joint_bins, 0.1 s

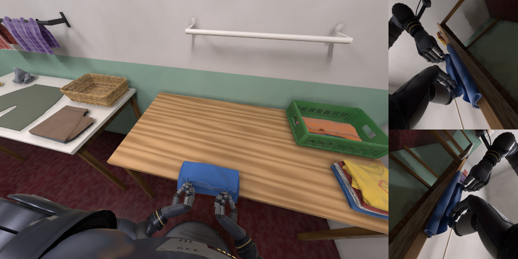R joints 2 48 -84 113 -111 -52 33, 309 -76 31, 99 3 10, -3 100 0, 3, tips 16 41 122, 21 58 124, 4 59 125, -12 55 122, -28 57 109. L joints -4 51 -77 114 -116 -49 37, 308 97 32, 99 -3 10, 3 100 1, 1, tips 16 -40 124, 21 -56 126, 4 -56 126, -12 -49 122, -27 -52 110. Torso joints 687. Base. Head 14 48. Camera 127 19 616, 65 16 -74, 24 -97 0

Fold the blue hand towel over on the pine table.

128 128 128 128 128 128 128 0 128 128 128 128 128 128 128 128 128 128 128 128 128 128 128 128 128 128 128 128 128 128 0 128 128 128 128 128 128 128 128 128 128 128 128 128 128 128 128 128 128 128 128 128
